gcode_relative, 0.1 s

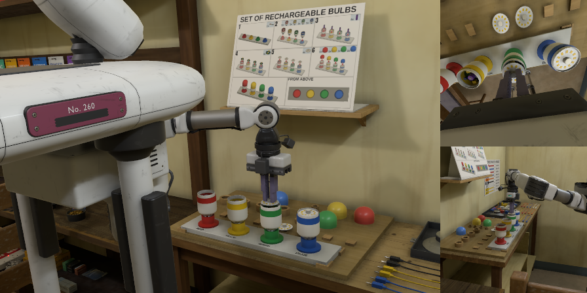R 660 -58 957, 0 0 -100, 0 -100 0, 11. Base. Camera -325 -634 1378, 78 58 -23, 58 -81 -6

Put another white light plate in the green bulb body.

G91 G1 X0.2 Y-0.1 Z-3.2 A0.0 B0.0 C0.0 S8.7
